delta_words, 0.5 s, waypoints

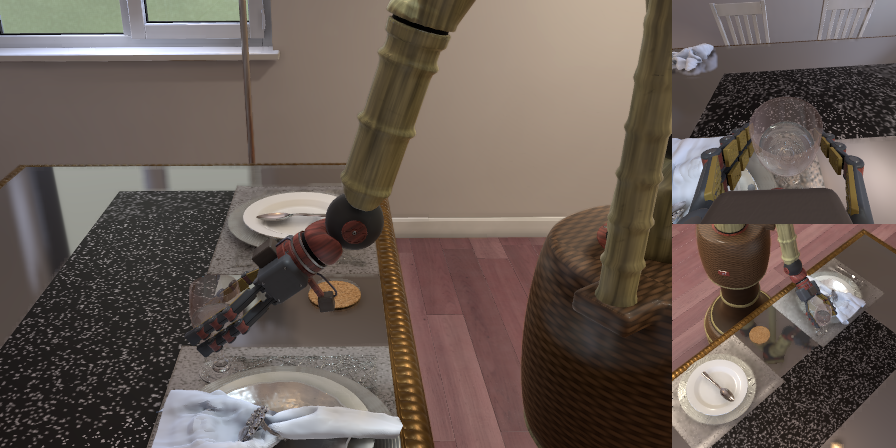R -195 568 868, -79 61 2, 2 0 100, 93. Camera 667, 0 42 91, 100 1 0

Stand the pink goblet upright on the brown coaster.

R right 0 close 25
